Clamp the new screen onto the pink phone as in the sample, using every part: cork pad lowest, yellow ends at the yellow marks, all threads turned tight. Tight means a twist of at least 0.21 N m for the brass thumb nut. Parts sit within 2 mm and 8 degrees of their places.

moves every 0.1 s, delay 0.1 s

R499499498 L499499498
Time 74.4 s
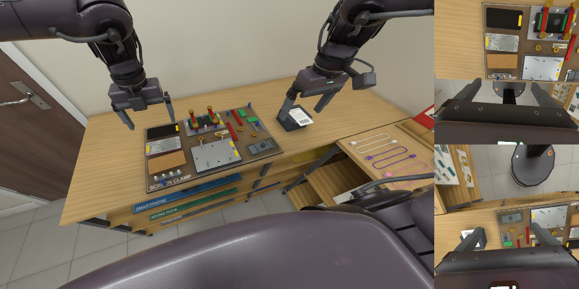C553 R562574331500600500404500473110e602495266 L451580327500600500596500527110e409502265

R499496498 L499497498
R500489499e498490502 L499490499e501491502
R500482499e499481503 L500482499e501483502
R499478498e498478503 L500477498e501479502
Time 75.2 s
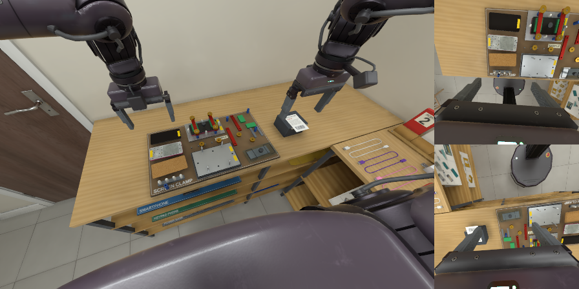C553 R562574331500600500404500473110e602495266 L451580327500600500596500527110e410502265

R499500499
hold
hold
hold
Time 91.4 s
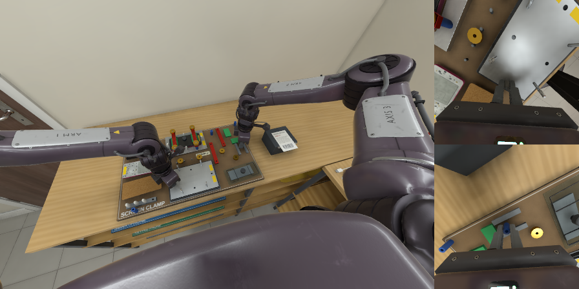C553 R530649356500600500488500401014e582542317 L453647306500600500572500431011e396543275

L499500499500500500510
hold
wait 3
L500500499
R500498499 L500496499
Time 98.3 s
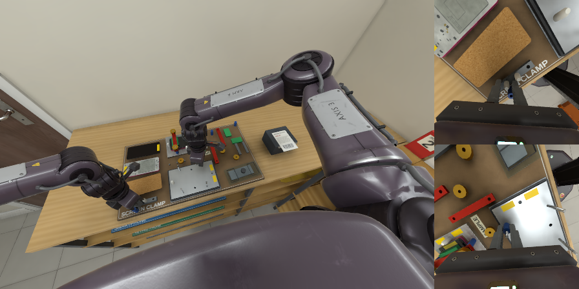C553 R483645328501600500488500401014e549543324 L422648286500600500588500452024e374544242

R501500499
R501500499500500501510 L501499499500500500476
hold
hold
hold
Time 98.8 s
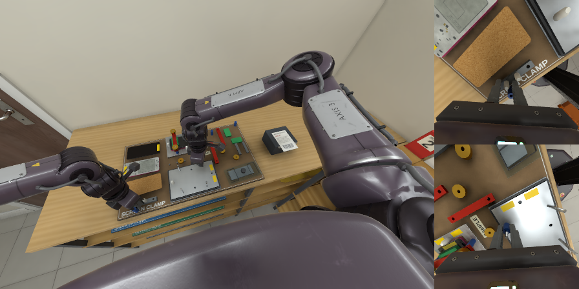C553 R483645328500600500488500401016e550543324 L422648286500600500588500452024e374544242

hold
hold
hold
hold
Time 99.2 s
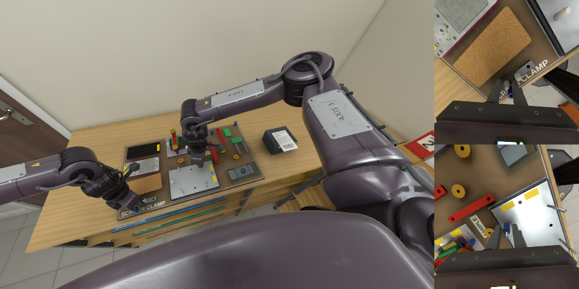C553 R483645328500600500488500401024e550543324 L422648286500600500588500452011e374544242

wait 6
R501499499
hold
hold
R501494499 L501495500
R501488499 L502488500
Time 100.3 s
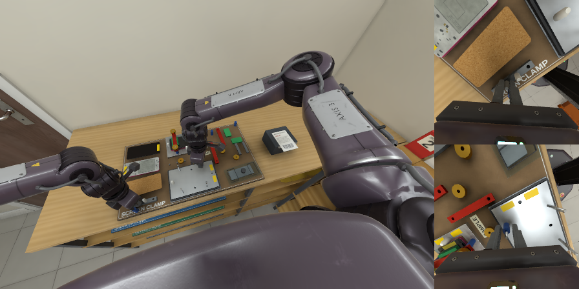C553 R483644328500600500488500401024e550542324 L422648286500600500588500452011e374544242

R502479499 L504475501
R503472501e503484498 L508463505
R503477509e502486498 L520460513
R506488519500500500503e502493499 L532463522
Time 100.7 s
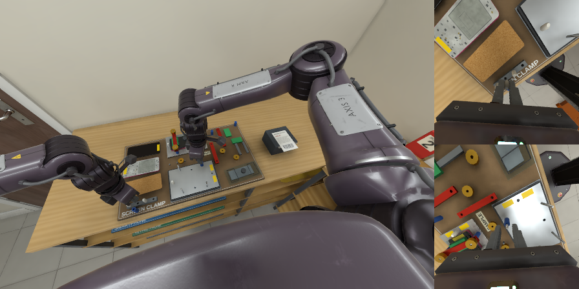C553 R483634330500600500488500401024e552537324 L426634290500600500588500452011e376538244

R510496536e500497499 L544475532e528479551
R512499551 L553489539e541477559
R515503560 L557497541e547484557
R515506563 L557502540e550497552
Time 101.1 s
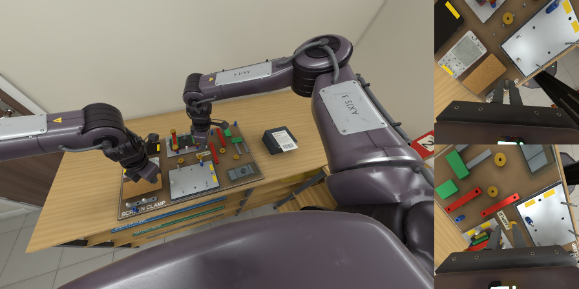C553 R488634350500600499488499401027e551536323 L447627305499600499588500452011e392529267

R514511560 L554513537e550508546
R513515555 L548523533
R509517540 L535531525
R505516525 L523534516
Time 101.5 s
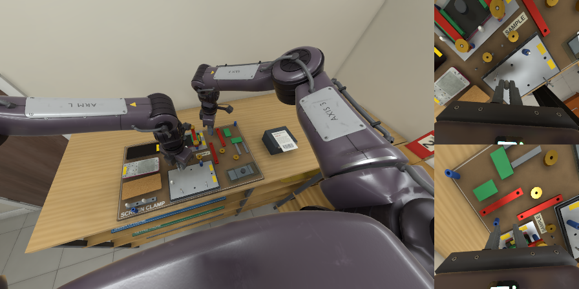C553 R493641375499600499488499401027e541543322 L469638321500600499588500452011e412535284

R502511511 L510525506
R500504502 L502514501
R500501497
L499501498
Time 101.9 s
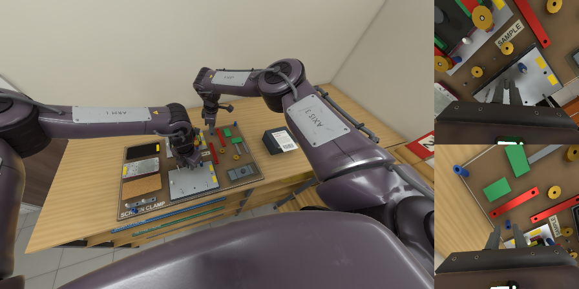C553 R494643378500600500488500401027e538546322 L471644322500600500588500452011e416540287

hold
hold
hold
hold
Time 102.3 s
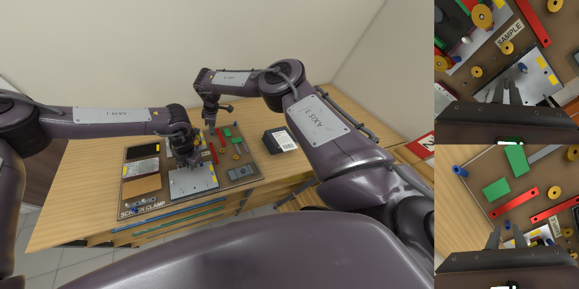C553 R494644378500600500488500401027e538546322 L471644322500600500588500452011e416540287

R500498497 L499499498
R500498497 L498499498
hold
hold
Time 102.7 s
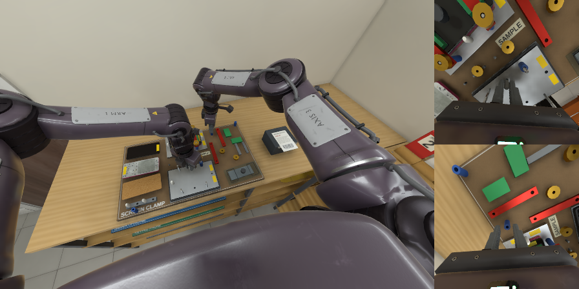C553 R493643378500600500488500401027e538546322 L471644322500600500588500452011e415540286

hold
R500501497
R500502497 L501500499
R499503497500499499500 L501501499
R500503497 L500503499
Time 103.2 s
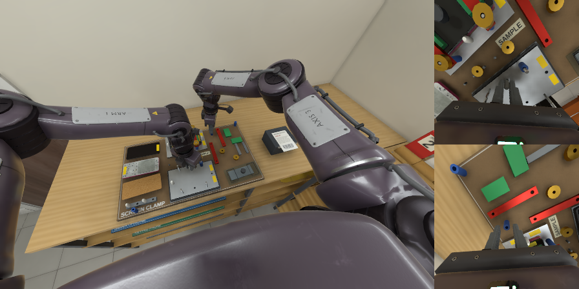C553 R493644377500600500489500401027e537547322 L471644322500600500588500452011e416541287

R501503497 L500504499
R501503498 L500504498
R501503499 L500505498
R501503499 L500506499
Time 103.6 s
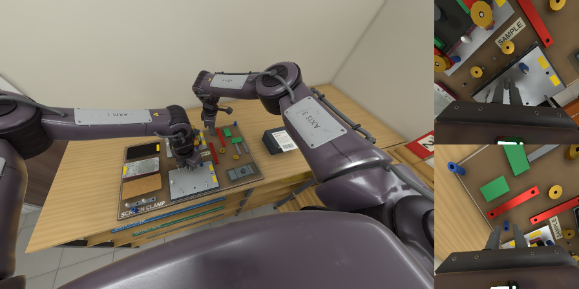C553 R493646377500600500489500401027e536548322 L471646322500600500588500452011e416542287

R501503498 L500506499
R500503498 L500507498
R500503498 L499508498
R501503499 L499508498e505502502
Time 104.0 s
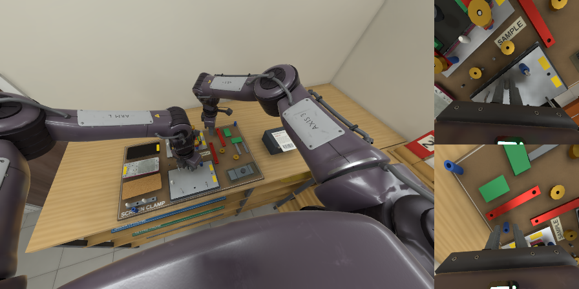C553 R493648377500600500489500401027e536549322 L471647322500600500588500452011e416543287

R501502499 Le505501502
L499504498
L499501498
R500500498500500500473 L499500498500500500510
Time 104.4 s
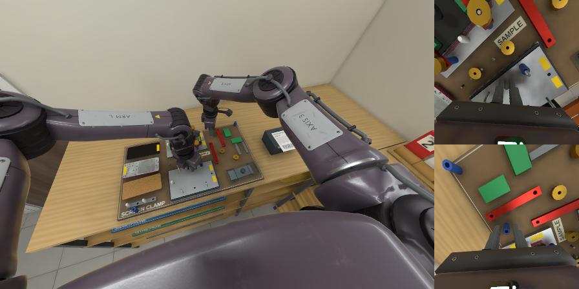C553 R493649377500600500489500401027e536550322 L471647322500600500588500452011e416542287

hold
hold
hold
hold
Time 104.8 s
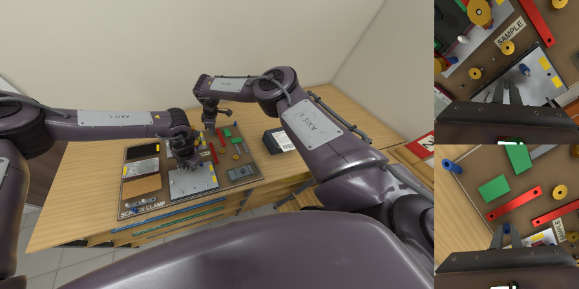C553 R493649377500600500489500401014e536550322 L471647322500600500588500452011e416542287

hold
hold
hold
hold
hold
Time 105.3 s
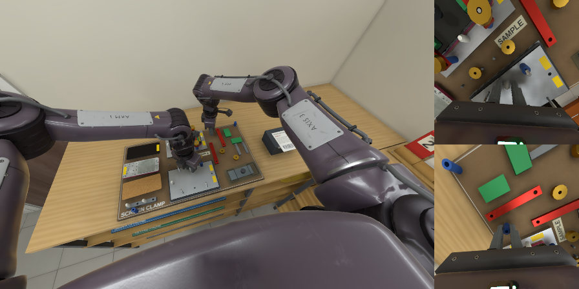C553 R493649377500600500489500401014e536550322 L471648322500600500588500452021e416542287

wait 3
R501499498 L501499499
hold
hold
R501498497 L500499499
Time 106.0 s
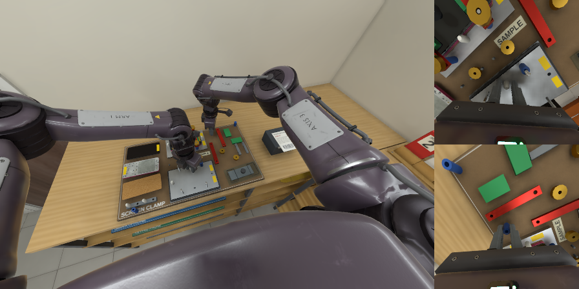C553 R493649377500600500489500401014e536550322 L471648322500600500588500452021e416542287

R500494494 L500496499
R498488489 L500489499
R494475476 L497475497500501500500
R488464460 L493464494500503500503
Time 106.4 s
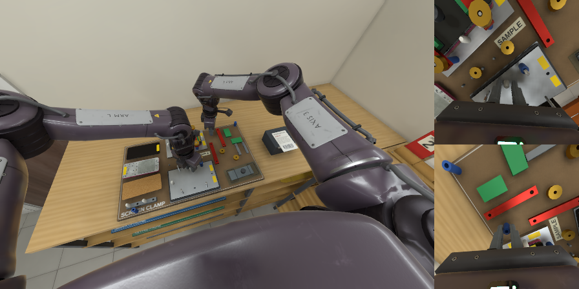C553 R492645374501600500489500401014e541545322 L471644322500600500587500451021e415539286

R483463445e519472499 L482460485500510500500
R479470435 L469464477500517500500
R477482432 L455478469500523500500e462479468
R476493432 L446494464500528500500e459486462
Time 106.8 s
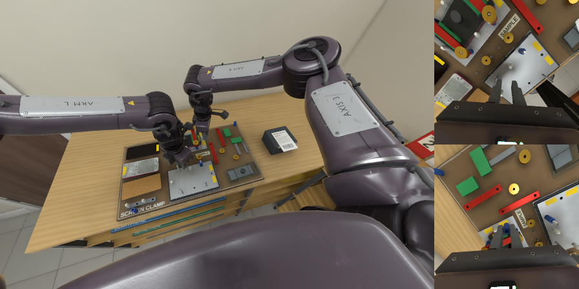C553 R483630346500600501489501401014e548535322 L457627313500600500573500432024e401528275

R476499432e487495498 L443507461500530500500e457496457
R477500432e480492496 L443515460500530500500e459504454
R479500432e476497496 L444521460500531501500e460517450
R480500434e473503496 L447523462500530501500e462533445
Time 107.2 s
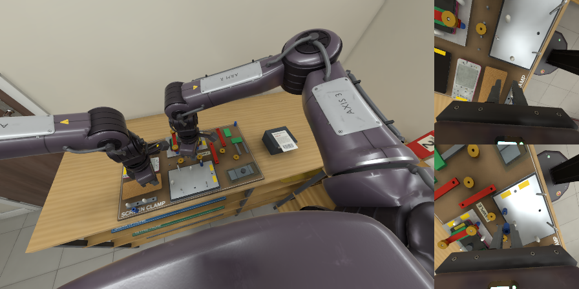C553 R474630320501600500489500401014e541533321 L435632298500600501540501408024e382530253

R482500443e473503494 L454521467499526501500e470532449
R486499456e474493491 L463517474499520500500e481525456
R493501473e482492493 L478511484500513501500e490516472
R498504487 L491504492500506501500
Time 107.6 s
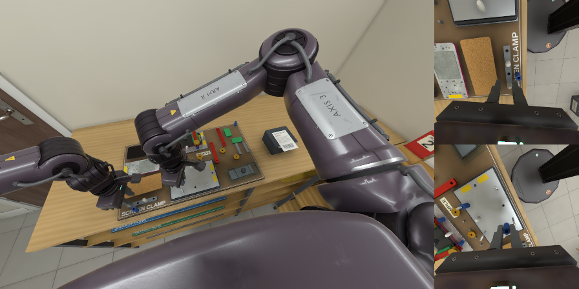C553 R467630297501600500489500401014e531531319 L416642285500600500504500400024e373542234

R501503496 L498501498
R502500499500500501500 L500500500500501501500
R501499499
hold
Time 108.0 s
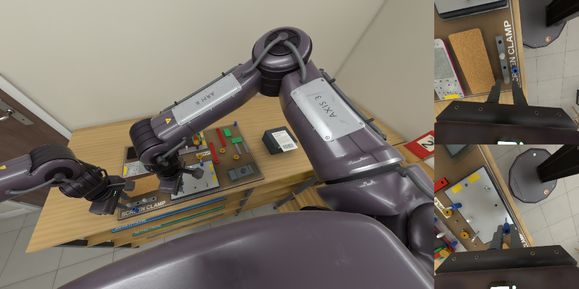C553 R466631296500600500489500401014e530532318 L415642284500600500502500400024e372542233

hold
hold
R501500501
hold
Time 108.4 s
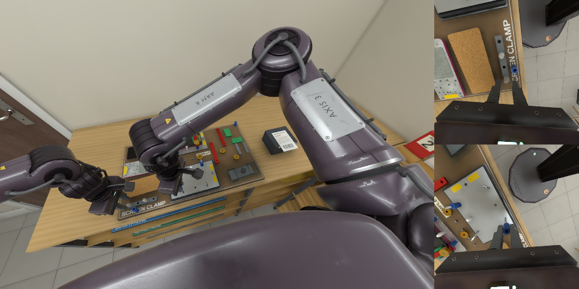C553 R466631296500600500489500401014e530532318 L415642284500600500502500400024e372542233

hold
hold
hold
R502500500 L502501499
L502502499
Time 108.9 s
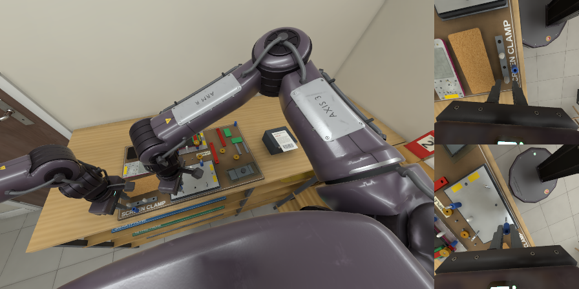C553 R466632296500600500489500401014e530532318 L415642284500600500502500400024e372542233

R502502499 L501502500
R502503499 L501501500
R502504499 L501501499
R501504499 L501501499
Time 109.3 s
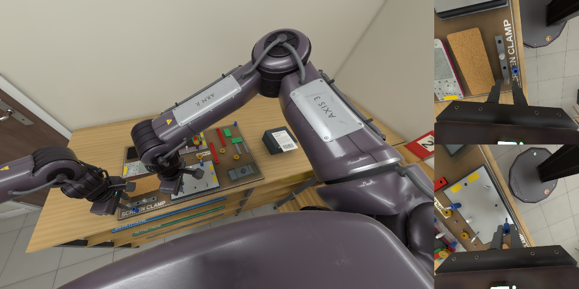C553 R466633296500600500489500401014e530533318 L415643284500600500502500400024e372543234

R501504499 L501501499
R501503500
R501503500 L502500500
R502504499 L502501500
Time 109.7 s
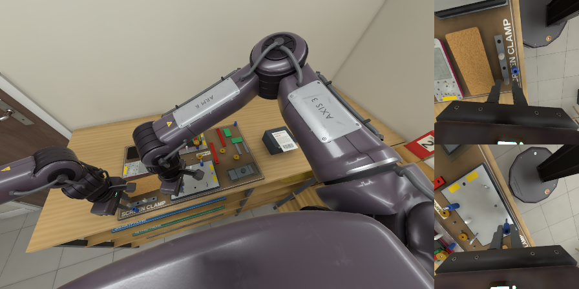C553 R466635296500600500489500401014e529534319 L415644284500600500502500400024e372543234

R502504500
R502503500 L501500499
R501502499 L501501499
R500501498
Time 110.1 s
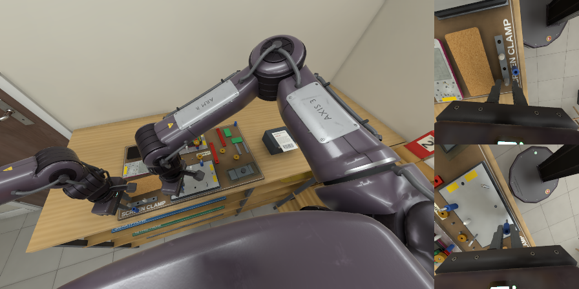C553 R466636296500600500489500401014e529535319 L415645284500600500502500400024e372543234

R501500498 L501500499e500506500
R503500498 L501501499e499508499
R502499500 L501501499
R501500501 L501500499
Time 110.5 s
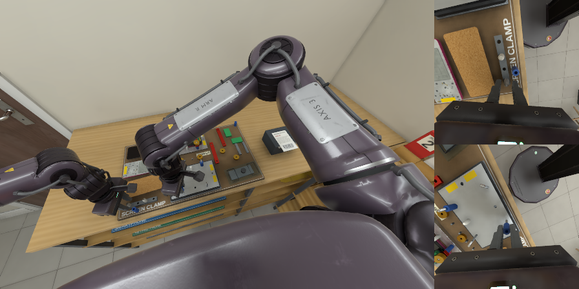C553 R466637296500600500489500401014e529535319 L415646284500600500502500400024e372545233

R500500499 L502501499
R501500497
R501502498 L501501499
R502504500
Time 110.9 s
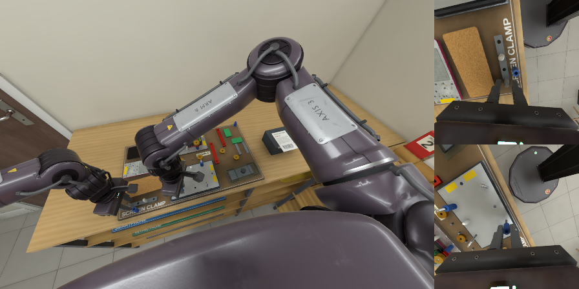C553 R466638296500600500489500401014e528536319 L415647284500600500502500400024e372546234

R502504500 L501500499
R501504500 L501500500
R501505500 L501501500
R501505499 L501501499
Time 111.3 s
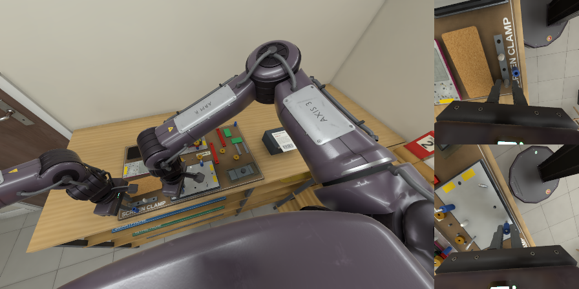C553 R466640296500600500489500401014e528537319 L415647284500600500502500400024e372546234

R501504499 L501501499
R502504499
R502504499 L501500500
R501504500 L501500500
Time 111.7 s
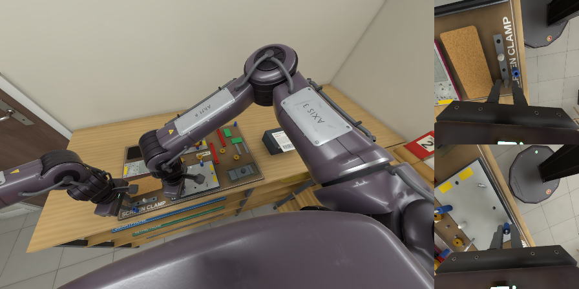C553 R466642296500600500489500401014e528539319 L415648284500600500502500400024e372546234

R501505500 L501501499
R501505499
R501505499 L501501499
R501504499
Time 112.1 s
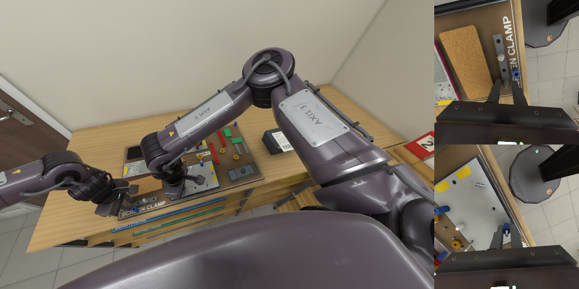C553 R466645296500600500489500401014e527540319 L415649284500600500502500400024e372546234

hold
hold
R502499499500500500510 L501499499500500500476
hold
hold
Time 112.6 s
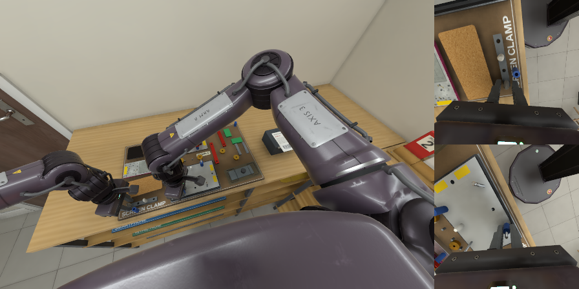C553 R466645296500600500489500401015e527541319 L415649284500600500502500400012e372546234

hold
R501500500
hold
hold
